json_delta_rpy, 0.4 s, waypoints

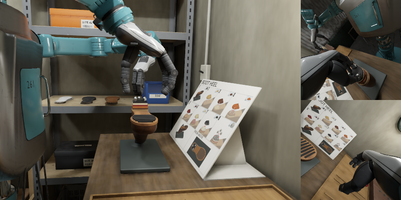R 415 -230 267, 0 0 -100, 100 -10 0, 69, tips 15 5 124, 21 89 126, 4 89 125. L 472 128 221, 0 1 -100, 45 89 1, 19, tips 15 -30 124, 24 -65 125, 6 -63 125. Base. Camera 307 -702 314, 24 96 -15, 97 -24 2

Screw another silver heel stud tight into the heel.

{"right": {"position": {"x": -0.3, "y": -0.2, "z": 0.0}, "thumb": {"thumb_x": 0.5, "thumb_y": -0.2, "thumb_z": 0.0}, "index": {"index_x": 0.0, "index_y": 0.2, "index_z": 0.0}, "middle": {"middle_x": 0.1, "middle_y": -0.7, "middle_z": 0.0}}, "left": {"position": {"x": 3.0, "y": -7.4, "z": 1.7}, "rotation": {"roll": -0.4, "pitch": 0.0, "yaw": 48.8}, "grip": 0.20, "thumb": {"thumb_x": 0.1, "thumb_y": 0.8, "thumb_z": -0.2}, "index": {"index_x": 0.0, "index_y": -0.1, "index_z": 0.0}, "middle": {"middle_x": 0.1, "middle_y": -0.7, "middle_z": 0.2}}, "base": {"forward": -0.1, "left": 0.0, "turn_left": 0.0}}
